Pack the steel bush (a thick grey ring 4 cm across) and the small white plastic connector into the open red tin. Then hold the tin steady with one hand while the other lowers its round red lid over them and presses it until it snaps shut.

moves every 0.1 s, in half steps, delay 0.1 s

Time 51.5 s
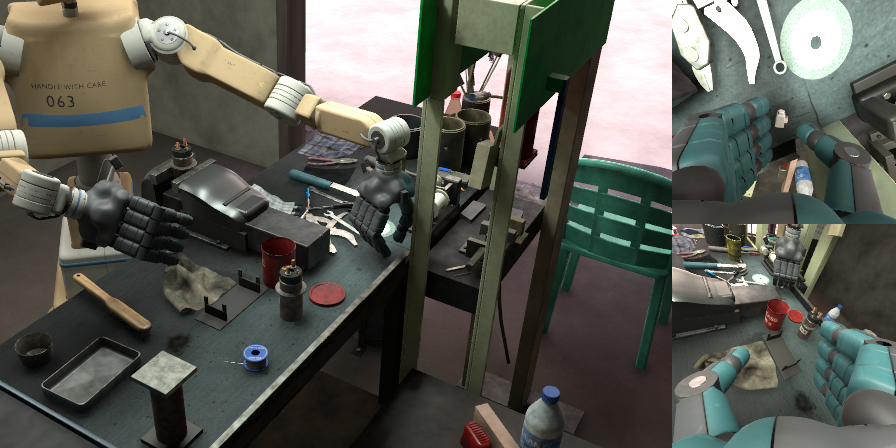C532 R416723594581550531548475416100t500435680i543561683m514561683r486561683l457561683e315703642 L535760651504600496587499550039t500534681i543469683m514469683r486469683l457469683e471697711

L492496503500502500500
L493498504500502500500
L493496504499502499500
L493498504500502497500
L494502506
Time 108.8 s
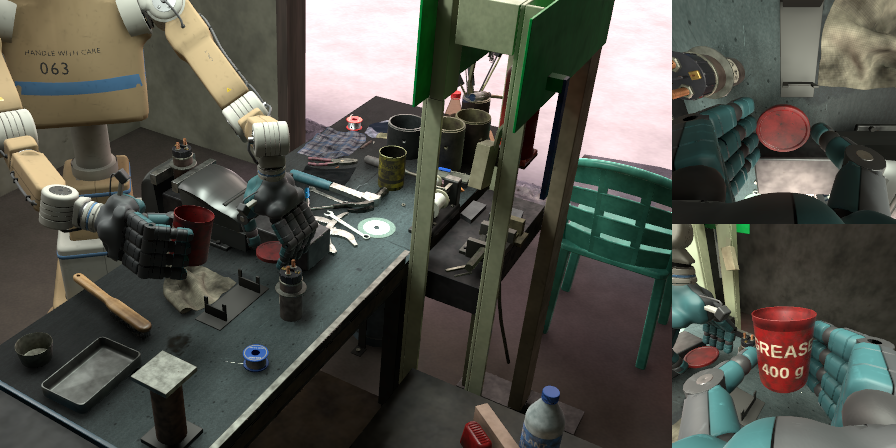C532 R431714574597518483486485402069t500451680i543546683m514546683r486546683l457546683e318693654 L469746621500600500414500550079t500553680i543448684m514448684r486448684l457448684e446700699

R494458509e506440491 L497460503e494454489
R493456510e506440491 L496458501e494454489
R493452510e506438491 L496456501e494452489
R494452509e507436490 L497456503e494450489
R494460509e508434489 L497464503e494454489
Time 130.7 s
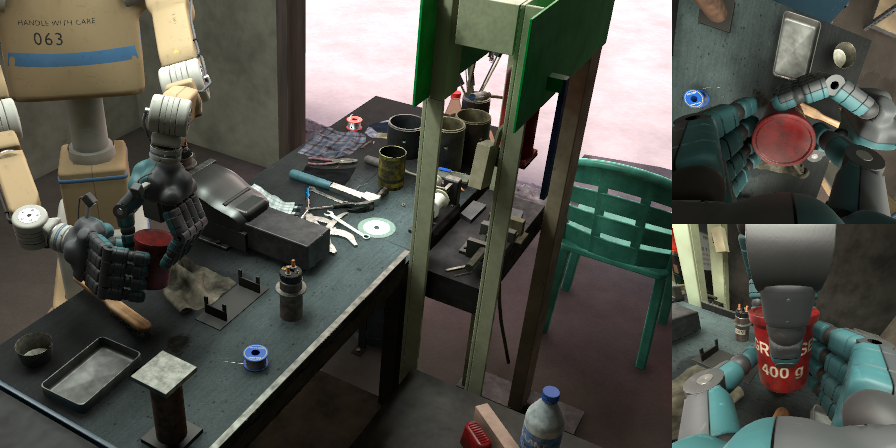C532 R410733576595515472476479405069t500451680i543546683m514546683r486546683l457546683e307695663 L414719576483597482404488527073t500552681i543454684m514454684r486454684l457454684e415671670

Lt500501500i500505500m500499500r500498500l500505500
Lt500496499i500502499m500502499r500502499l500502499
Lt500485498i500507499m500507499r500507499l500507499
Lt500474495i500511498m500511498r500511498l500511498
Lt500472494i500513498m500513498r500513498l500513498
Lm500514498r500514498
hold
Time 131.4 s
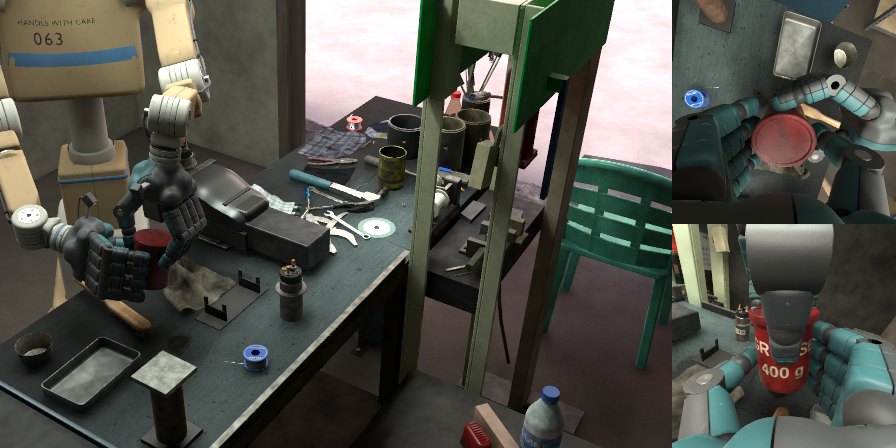C532 R410733576595515472476479405069t500451680i543546683m514546683r486546683l457546683e307695663 L414719576484597482404489527068t500549680i543455684m514455684r486455684l457455684e415672671

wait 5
Rt500514498i500494499m500494499r500494499l500494499
Rt500499500i500499500m500499500r500499500l500499500
Ri500501500m500501500r500501500l500501500
Rt500499500i500502500m500502500r500502500l500502500
Rt500499500i500503500m500503500r500503500l500503500
Rt500498500i500503500m500503500r500503500l500503500
Rt500491500i500508500m500508500r500509500l500508500
Rt500484500i500513500m500513500r500513500l500513500
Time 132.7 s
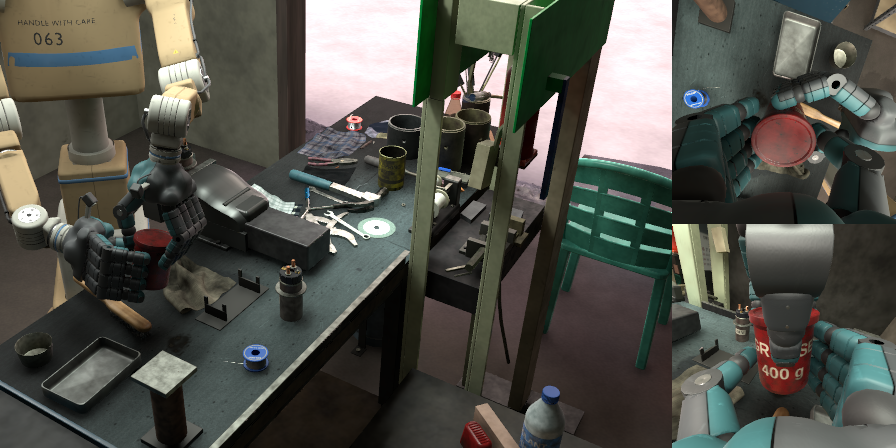C532 R410733576595515472476479405076t500448680i543550683m514550683r486550683l457550683e307695663 L413719576483597482404489527068t500549680i543455684m514455684r486455684l457455684e415672671

Ri500513500m500513500r500513500l500513500
Rt500490500
hold
hold
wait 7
R492492509
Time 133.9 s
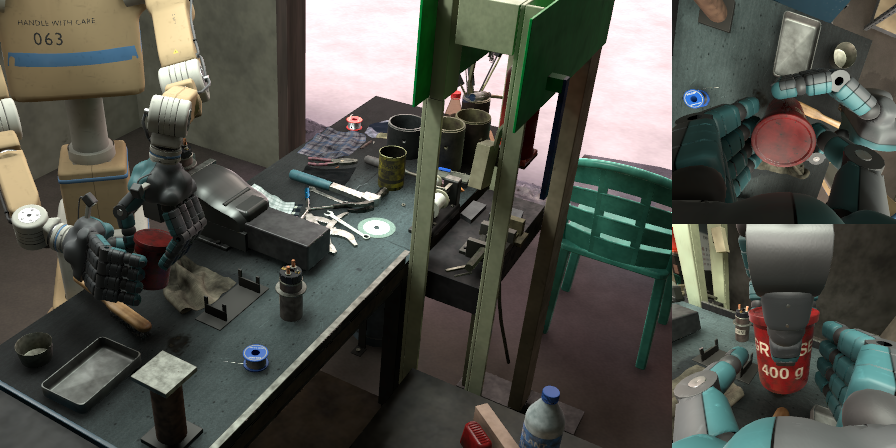C532 R410733576595515472476479405104t500433680i543563684m514563684r486563684l457563684e307695663 L414719576483597482404488527068t500549680i543455684m514455684r486455684l457455684e415672671

R483490511
R469488514
R456486519 L501496507
R445486522 L509496511500502500500
R442486522 L524498524501504499500
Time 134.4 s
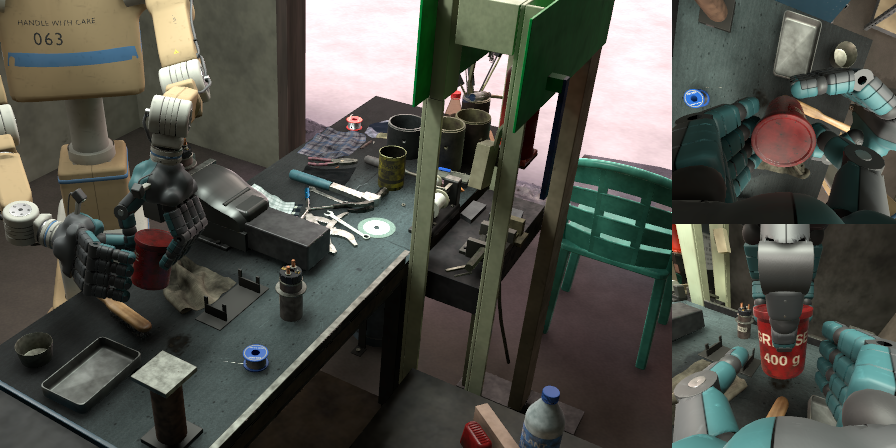C532 R403732578595515472475479405104t500433680i543563684m514563684r486563684l457563684e303701668 L414719577483597482404488527068t500549680i543455684m514455684r486455684l457455684e415672671

R445486522 L544500538503506494500
R456488519 L561506549504508493500
R470490513 L573506555506510494500
R484492507 L578506557507510493500
L577506556507510493500
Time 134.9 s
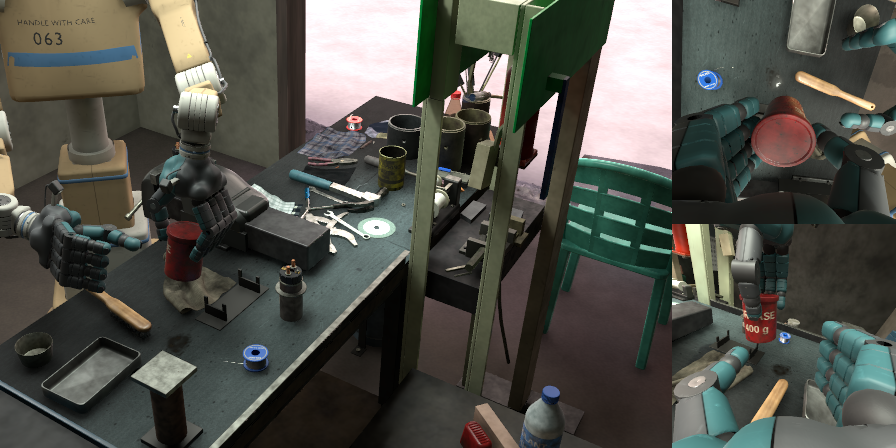C532 R391730581595515472475479405104t500433680i543563684m514563684r486563684l457563684e295709676 L430721588487598487406492533068t500549680i543455684m514455684r486455684l457456684e423676677

R496496504 L573506555507510493500
L573506557506510491500
L574504559506510491500
R497494503 L577504559507510493500
L578504557507510493500
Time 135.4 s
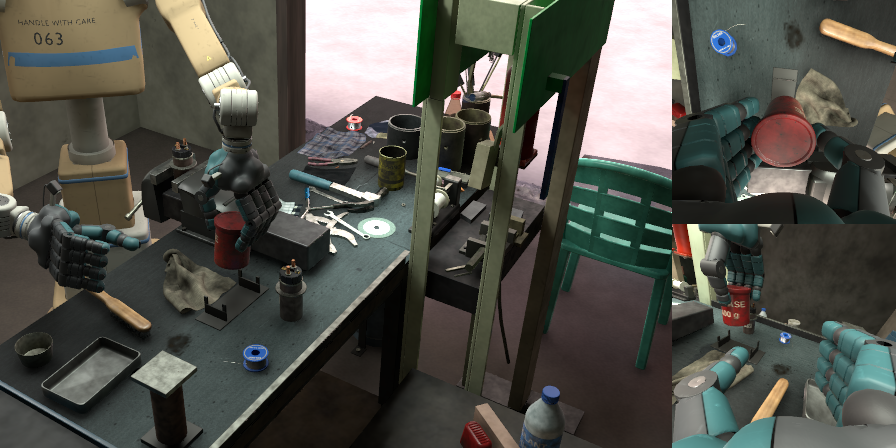C532 R391730582595515472476479405104t500433680i543563684m514563684r486563684l457563684e294709676 L452724603493600493409497542068t500549680i543455684m514455684r486455684l457456684e435680686

L575506557507508493500
L571504556506508491500
L565504550506508491500
L551502539506506494500
L533500527504504496500
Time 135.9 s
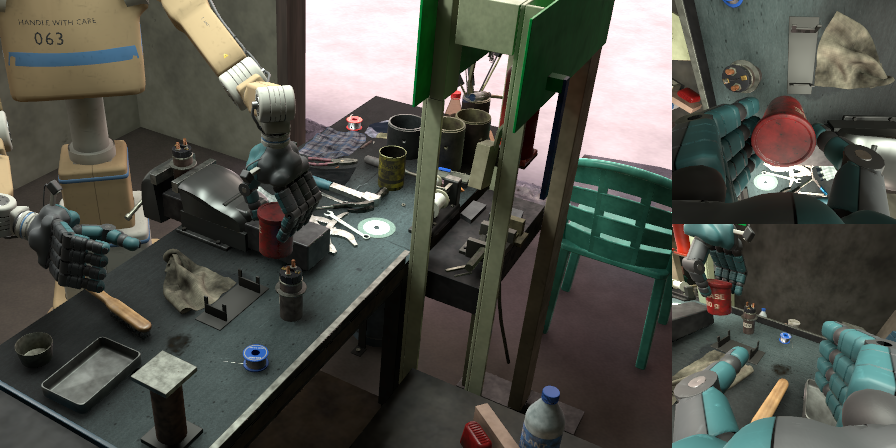C532 R391730581595515472476479405104t500433680i543563684m514563684r486563684l457563684e294709676 L474727619500600500414500550068t500549680i543455684m514455684r486455684l457456684e447680696

L517496517
hold
hold
hold
L497504503
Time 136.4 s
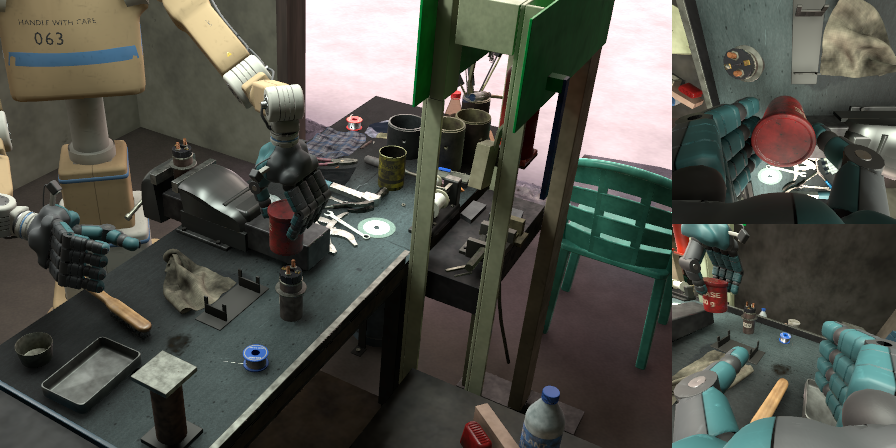C532 R391730581595515472476479405104t500433680i543563684m514563684r486563684l457563684e294709676 L476727620501600500414500551068t500549680i543455684m514455684r486455684l457456684e448680698

L497514503
L496528504500502500500
L496540504
L497552503
L497554503
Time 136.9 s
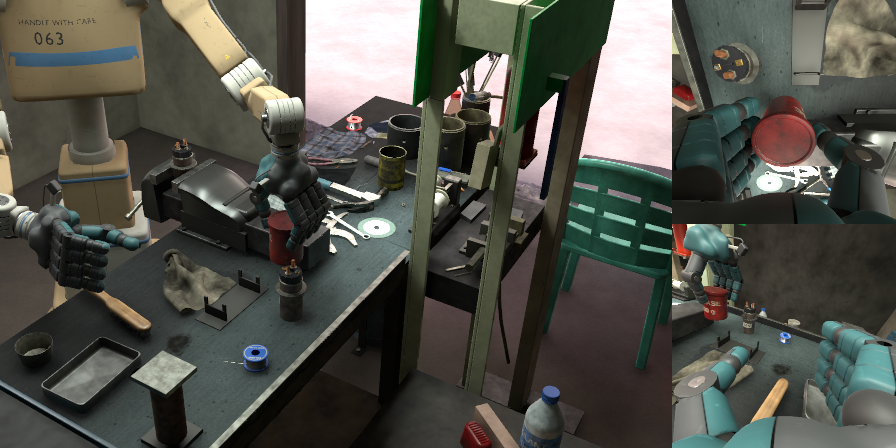C532 R391730581595515472476479405104t500433680i543563684m514563684r486563684l457563684e294709676 L477738621501600501414500552068t500549680i543455684m514455684r486455684l457456684e446683698

L496550501
L496546504
L497536506
L497526503
L496516501
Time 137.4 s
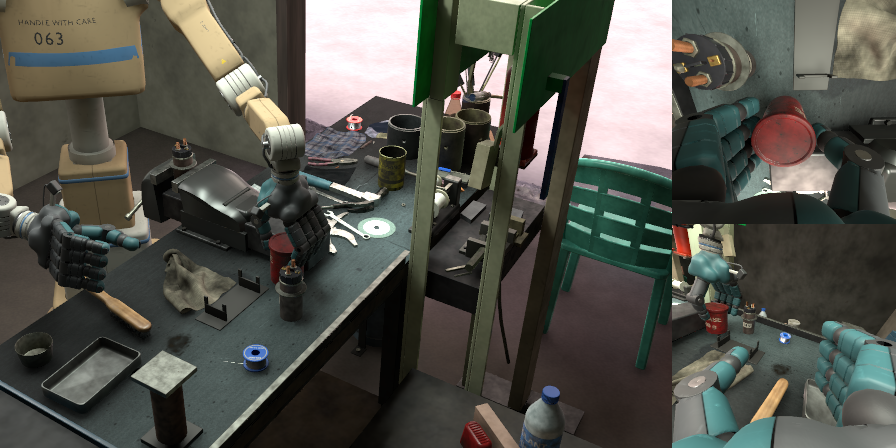C532 R391730581595515472476479405104t500433680i543563684m514563684r486563684l457563684e294709676 L477751621501600501414500552068t500549680i543455684m514455684r486455684l457456684e443686698

L496508501
L497502503
L499504504
hold
hold
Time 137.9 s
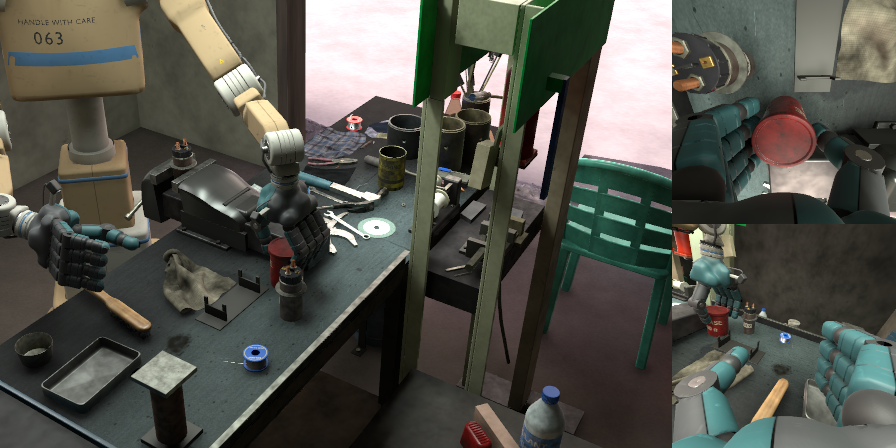C532 R391730582595515472476479405104t500433680i543563684m514563684r486563684l457563684e294709676 L476752620501600500414501552068t500550680i543456684m514456684r486456684l457456684e443686698

Lt500487498i500506499m500507499r500507499l500506499
Lt500499500i500499500m500499500r500499500l500499500
Lt500501500
Lt500501500i500498500m500498500r500498500l500498500
Lt500501500i500498500m500498500r500498500l500498500
Lt500502500i500497500m500497500r500497500l500497500
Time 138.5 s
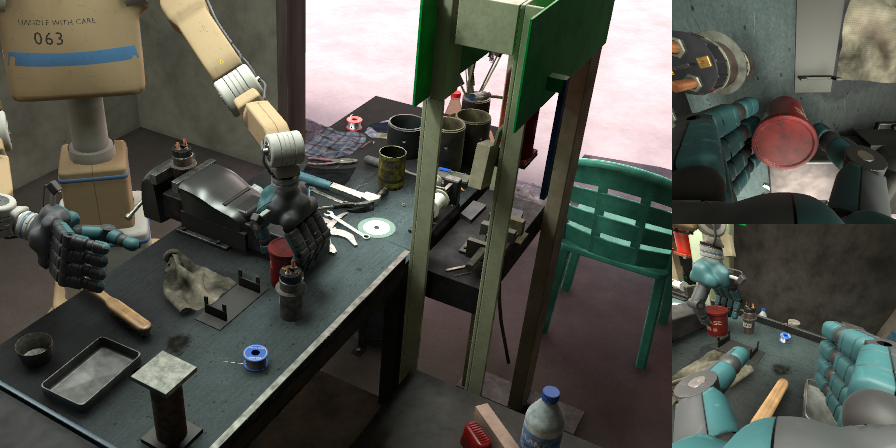C532 R391730581595515472476479405104t500433680i543563684m514563684r486563684l457563684e294709676 L476753620501600501414500552073t500553680i543454684m514454684r486454684l457454684e443686698

L496494504t500508500i500491500m500491500r500489500l500491500
Lt500512501i500488500m500488500r500488500l500488500
Lt500509501
Lt500504500i500495500m500495500r500495500l500495500
hold
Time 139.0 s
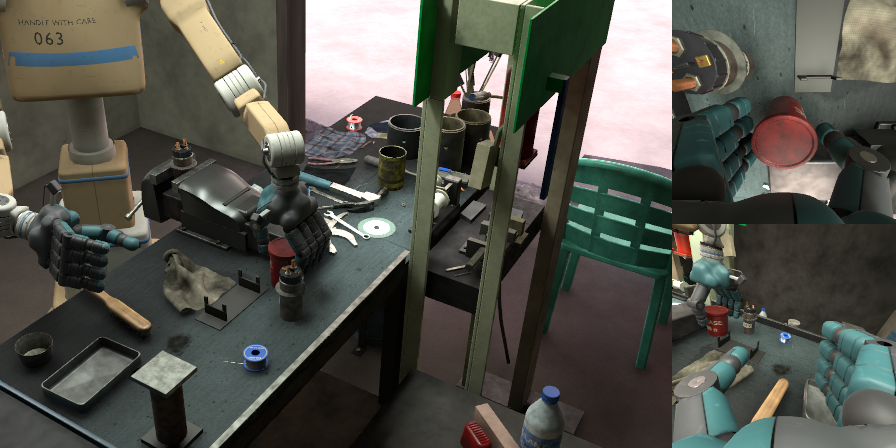C532 R391730581595515472476479405104t500433680i543563684m514563684r486563684l457563684e294709676 L476753620501600501414500552094t500561680i543442684m514442684r486442684l457442684e443686698

hold
L497494503
hold
hold
L497492503
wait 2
L496492504
L496490504
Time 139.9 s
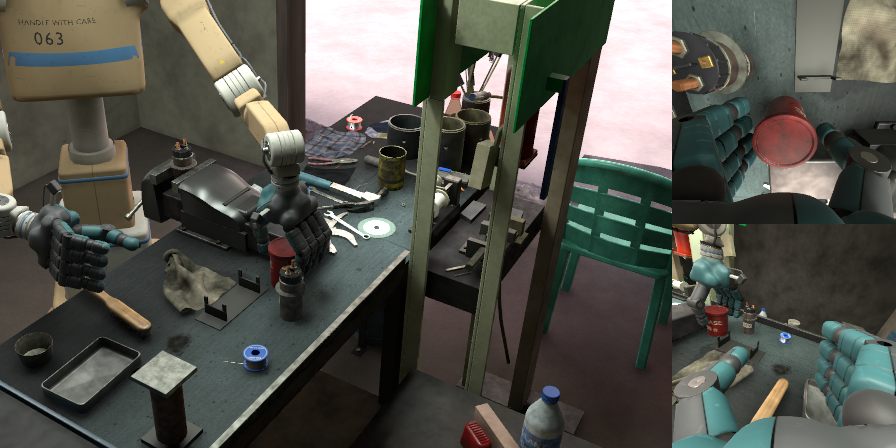C532 R391730581595515472476479405104t500433680i543563684m514563684r486563684l457563684e294709676 L476753620501600500414500552094t500561680i543442684m514442684r486442684l457442684e443686698

L499484504
L497476503
L496462501
L496448501
L497438503
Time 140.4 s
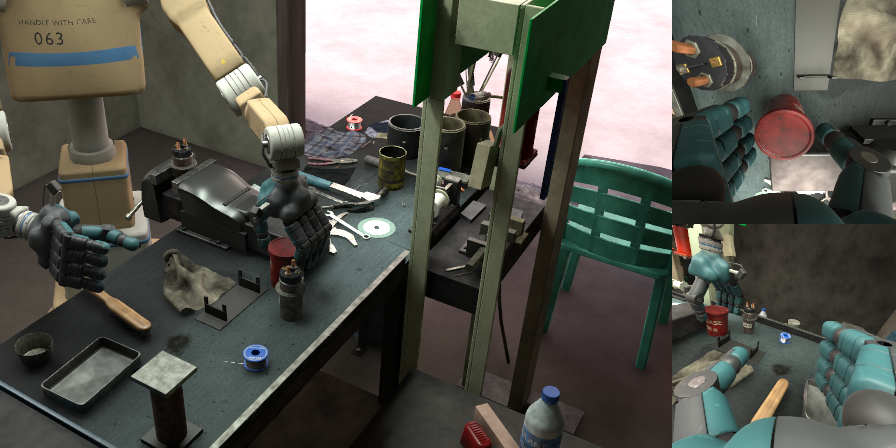C532 R391730581595515472476479405104t500433680i543563684m514563684r486563684l457563684e294709676 L476748620501600500414501552094t500561680i543442684m514442684r486442684l457442684e444686698

L497432503
L497426503
L497424503
L499432501
L499452501
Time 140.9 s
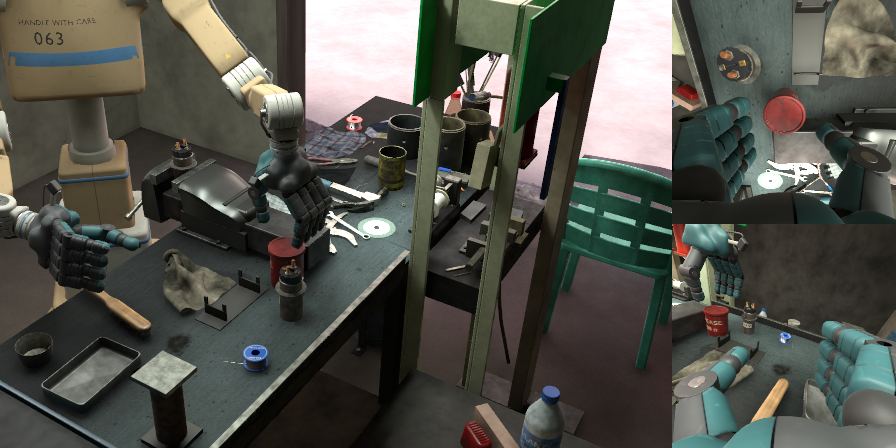C532 R391730581595515472476479405104t500433680i543563684m514563684r486563684l457563684e294709676 L476730621501600500414501552094t500561680i543442684m514442684r486442684l457442684e448681698

L497474503
L497488503
hold
hold
hold
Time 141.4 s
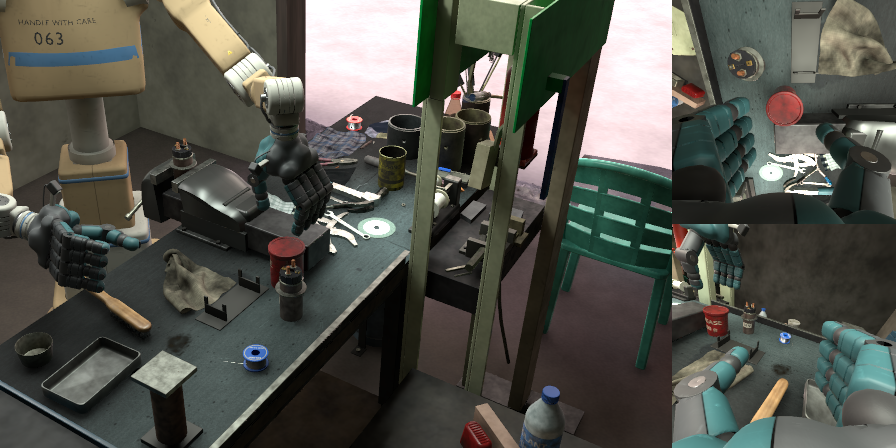C532 R391730581595515472476479405104t500433680i543563684m514563684r486563684l457563684e294709676 L476723620501600500414500552094t500561680i543442684m514442684r486442684l457442684e449679697

hold
hold
hold
hold
hold
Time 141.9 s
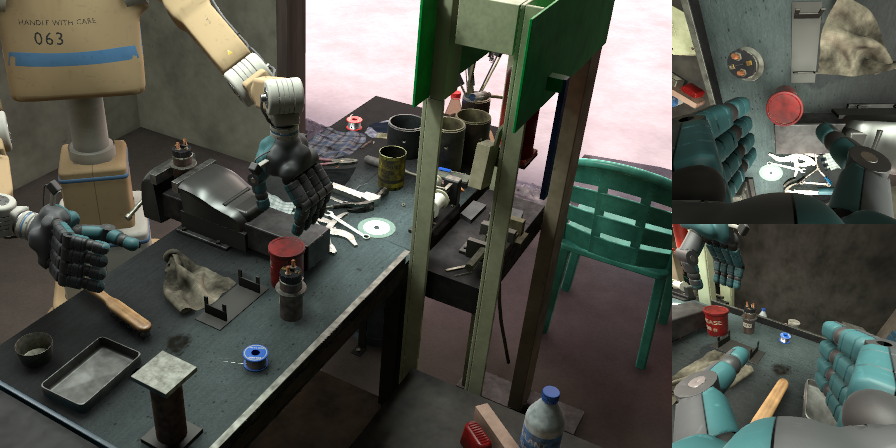C532 R391730581595515472476479405104t500433680i543563684m514563684r486563684l457563684e294709676 L476723620501600501414500552094t500561680i543442684m514442684r486442684l457442684e449679697

hold
hold
hold
hold
hold
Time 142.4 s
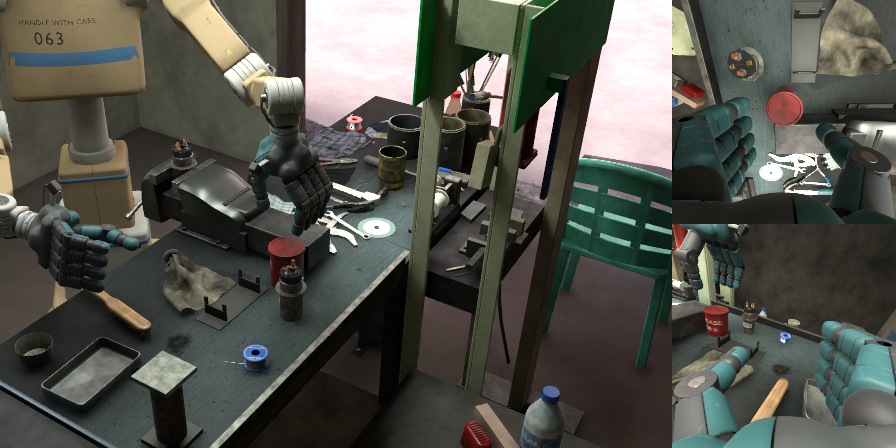C532 R391730581595515472476479405104t500433680i543563684m514563684r486563684l457563684e294709676 L476723620501600501414500552094t500561680i543442684m514442684r486442684l457442684e449679697

done
